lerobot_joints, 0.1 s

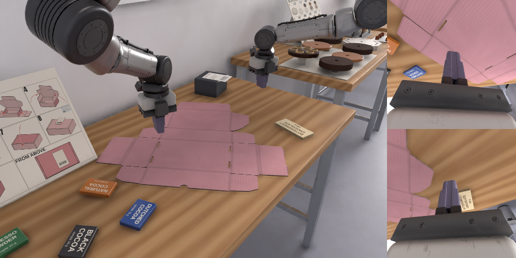R joints -37 15 -11 115 5 -76 43, 143 -239 922, 0 0 -100, -44 -90 0, 0. L joints 14 51 -79 111 25 -65 45, 212 241 922, 0 0 -100, -44 -90 0, 0. Torso joints 653. Base. Camera -361 769 1351, 56 -67 -49, -77 -64 -1
{"right_j1.pos": -37.0, "right_j2.pos": 15.3, "right_j3.pos": -11.5, "right_j4.pos": 115.5, "right_j5.pos": 5.0, "right_j6.pos": -76.2, "right_j7.pos": 43.4, "right_grip.pos": 0, "left_j1.pos": 13.8, "left_j2.pos": 50.6, "left_j3.pos": -79.0, "left_j4.pos": 110.9, "left_j5.pos": 24.8, "left_j6.pos": -64.7, "left_j7.pos": 45.2, "left_grip.pos": 0, "t1.pos": 652.9, "forward.pos": 0.0, "left.pos": 0.0, "turn_left.pos": 0.0}

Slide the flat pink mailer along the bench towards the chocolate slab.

{"right_j1.pos": -36.9, "right_j2.pos": 15.3, "right_j3.pos": -11.5, "right_j4.pos": 115.5, "right_j5.pos": 4.9, "right_j6.pos": -76.3, "right_j7.pos": 43.4, "right_grip.pos": 0, "left_j1.pos": 13.9, "left_j2.pos": 50.6, "left_j3.pos": -79.0, "left_j4.pos": 110.9, "left_j5.pos": 24.9, "left_j6.pos": -64.7, "left_j7.pos": 45.1, "left_grip.pos": 1, "t1.pos": 652.9, "forward.pos": 1.9, "left.pos": 40.5, "turn_left.pos": -6.6}
